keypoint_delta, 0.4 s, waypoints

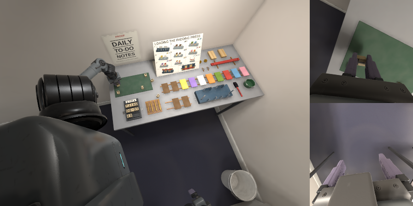R 219 783 -265, 0 100 0, 41 0 -91, 94. L -324 888 529, -6 99 10, 89 1 46, 25. Base. Head 66 69. Camera 1753, 0 93 36, 100 0 0

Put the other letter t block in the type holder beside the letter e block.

R500499500 L553500394514500473527501530 B500500500
